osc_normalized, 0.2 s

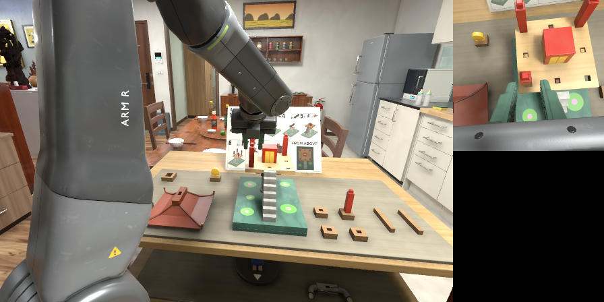R 537 -188 1089, 55 -1 -83, -2 -100 0, 30. Base. Camera -97 -183 1299, 93 11 -34, 11 -99 0

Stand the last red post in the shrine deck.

[-0.073, -0.150, 0.030, 0.000, 0.000, 0.000, 0.28, 0.000, 0.000, 0.000]
